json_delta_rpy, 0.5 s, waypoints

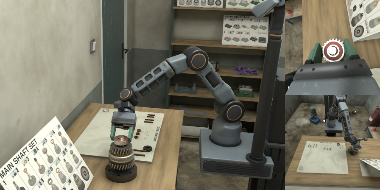R 517 321 176, 1 79 -62, 100 -1 0, 61. Base. Camera 269 1510 793, 13 -93 -34, -99 -15 2

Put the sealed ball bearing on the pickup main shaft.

{"arm": {"position": {"x": -0.5, "y": -0.5, "z": -6.5}, "rotation": {"roll": 0.0, "pitch": -0.1, "yaw": 0.0}, "grip": 0.55}, "base": {"forward": 0.1, "left": 0.0, "turn_left": 0.0}}
